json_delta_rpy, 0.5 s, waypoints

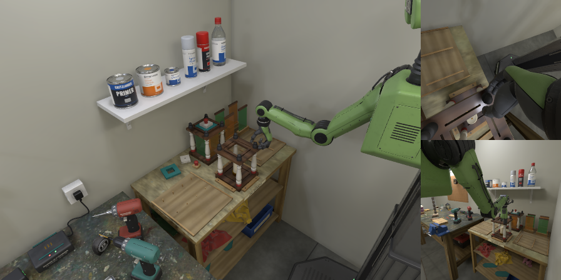R 591 -176 236, 53 22 -82, -76 -30 -57, 38, tips 15 20 124, 24 73 126, 7 72 125, -10 41 65. Base. Camera 141 854 1067, 48 -66 -58, -83 -56 -5

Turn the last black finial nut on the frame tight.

{"arm": {"position": {"x": 4.0, "y": -2.8, "z": 0.0}, "rotation": {"roll": -1.0, "pitch": 0.7, "yaw": 60.2}, "thumb": {"thumb_x": 0.0, "thumb_y": -0.1, "thumb_z": 0.0}, "index": {"index_x": 0.0, "index_y": -0.3, "index_z": 0.0}, "middle": {"middle_x": 0.0, "middle_y": 0.1, "middle_z": 0.0}, "ring": {"ring_x": 0.0, "ring_y": 0.0, "ring_z": 0.1}}}
